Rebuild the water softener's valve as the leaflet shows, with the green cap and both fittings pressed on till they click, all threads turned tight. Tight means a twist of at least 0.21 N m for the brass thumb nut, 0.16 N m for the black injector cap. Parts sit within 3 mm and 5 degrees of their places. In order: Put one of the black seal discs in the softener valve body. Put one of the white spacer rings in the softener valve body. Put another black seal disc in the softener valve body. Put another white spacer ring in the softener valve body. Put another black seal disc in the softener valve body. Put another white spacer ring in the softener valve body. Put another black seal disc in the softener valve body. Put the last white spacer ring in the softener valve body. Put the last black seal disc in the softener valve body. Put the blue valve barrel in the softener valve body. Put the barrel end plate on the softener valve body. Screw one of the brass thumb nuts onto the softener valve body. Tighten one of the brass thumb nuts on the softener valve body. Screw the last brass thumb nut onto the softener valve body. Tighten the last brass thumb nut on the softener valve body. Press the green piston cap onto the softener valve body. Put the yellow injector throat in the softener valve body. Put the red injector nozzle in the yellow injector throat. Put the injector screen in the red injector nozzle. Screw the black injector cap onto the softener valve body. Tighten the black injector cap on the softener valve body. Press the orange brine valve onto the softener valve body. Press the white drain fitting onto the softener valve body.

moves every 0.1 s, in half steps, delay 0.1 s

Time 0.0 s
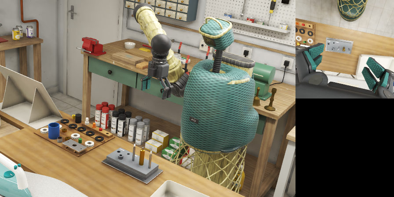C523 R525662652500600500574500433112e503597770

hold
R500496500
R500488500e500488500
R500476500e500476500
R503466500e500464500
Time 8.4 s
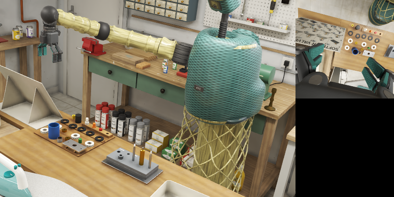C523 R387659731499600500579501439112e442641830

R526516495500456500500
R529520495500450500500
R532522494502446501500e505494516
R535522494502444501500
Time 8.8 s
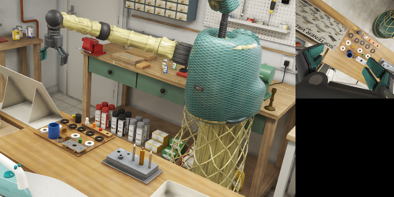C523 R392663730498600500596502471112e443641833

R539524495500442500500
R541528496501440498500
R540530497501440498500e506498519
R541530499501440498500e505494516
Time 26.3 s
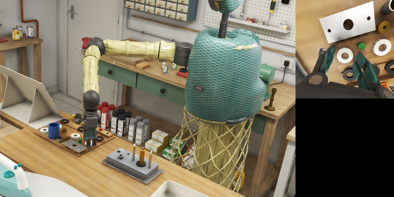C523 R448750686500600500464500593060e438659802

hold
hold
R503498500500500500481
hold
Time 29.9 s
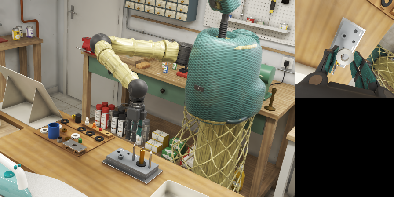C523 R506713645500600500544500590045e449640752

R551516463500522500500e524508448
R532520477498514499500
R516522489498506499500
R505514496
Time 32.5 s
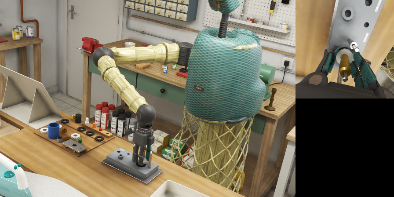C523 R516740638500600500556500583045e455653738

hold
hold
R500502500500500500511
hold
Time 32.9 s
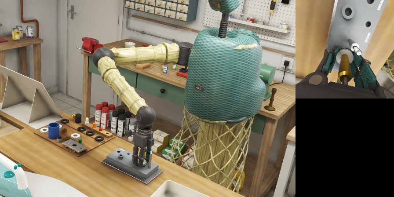C523 R516742638500600500556500583045e455654737

hold
hold
R502494501
R500476500
R501452498e498474506
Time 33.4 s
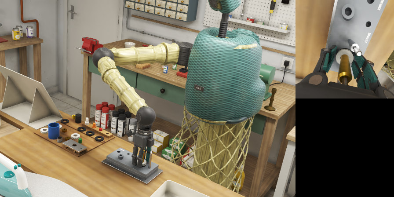C523 R516742638500600500556500583056e455654737

R501424498e498466506
R499408502e498456509
R490402510e493446522
R481416526e487454538
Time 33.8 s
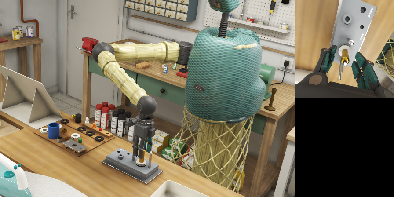C523 R516729638500600500556500583056e455646739

R458438546e475468559
R439470567e465488579
R429490577e462498594
R427498580e464498601
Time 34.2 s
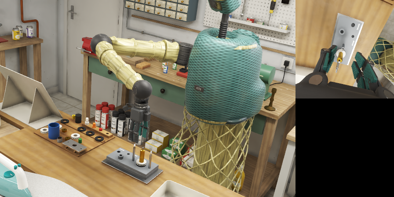C523 R509714645500600500556500583056e449639752

R429500581e470500600
R428498579e475504596
R429498577e478504599
R428500579e482506600
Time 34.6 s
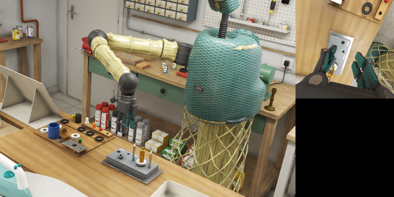C523 R493713663500600499556501583056e442640774

R430502580e488508596
R431506578e492510594
R429514577e496512592
R432524577e499518587
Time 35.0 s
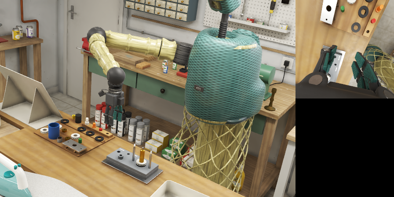C523 R475713682500600499556500583056e439641796

R437542570e501526578
R447560560e502530567
R465574539502498501500e501530538
R483580520e499530514
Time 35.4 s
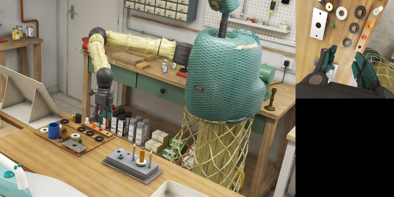C523 R461722697500600500556500583056e439647814

R494574505e498526496
R499562502e498524496
R503546500
R503532500
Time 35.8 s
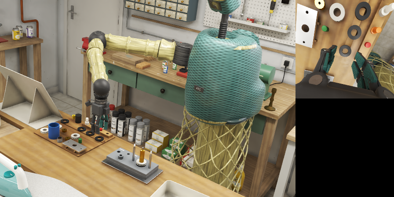C523 R459737700500600500555500583056e439653815

R501516498
hold
hold
hold
hold
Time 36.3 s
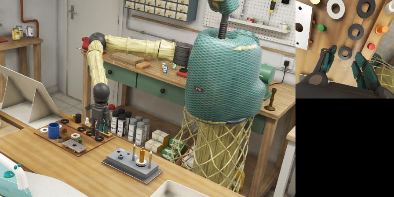C523 R459743700500600500555500583056e439654814

hold
R503498500
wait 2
R501500498
hold
R500508500
R500524503
R500534503
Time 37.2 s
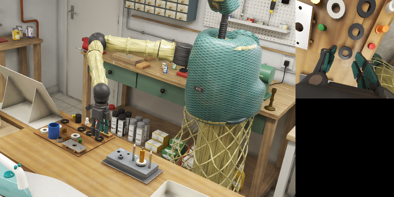C523 R459744700500600500555500583056e439654814

R502530501
R503518500
hold
R500500500
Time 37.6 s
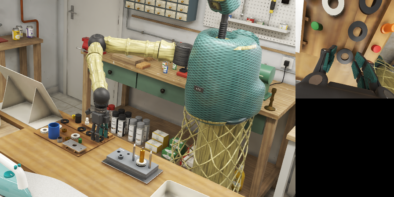C523 R459750700500600500555500583056e438656813

R500500500500500500485
hold
hold
hold
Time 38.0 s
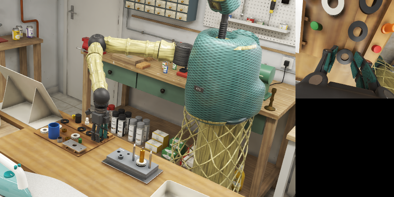C523 R459750700500600500555500583044e438656813

R500496500
R500482500e500502507
R501468498
R503466500
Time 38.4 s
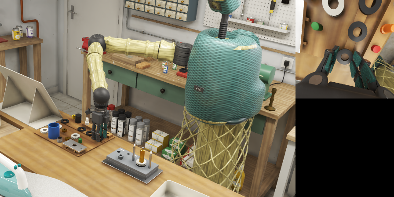C523 R459748700500600500555500583043e438656814

R503470500
R501480498
hold
hold
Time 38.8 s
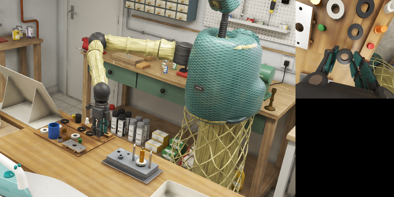C523 R459742700500600500555500583043e439654815

hold
hold
R500476500
R500448500
R504422498e502476514
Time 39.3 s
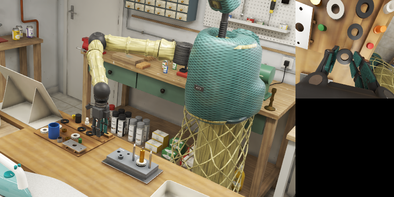C523 R459741700500600500555500583043e439653815

R509408492e502474504
R522408474e500468480
R539418455
R555442437
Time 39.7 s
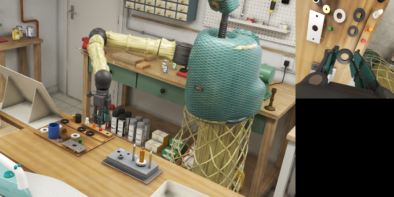C523 R460724699500600500555500583043e439647815

R567462425e499478412
R572482421500502500500e501490406
R573494420e506490399
R573498420e509488402
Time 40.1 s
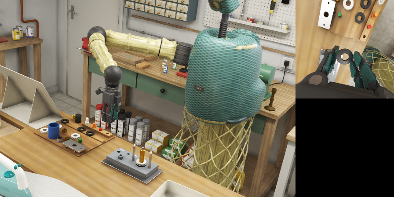C523 R473713685500600500555500583043e439641797

R576498419e514492398
R573500420e519496399
R573500420e522496401
R573500420e526498402
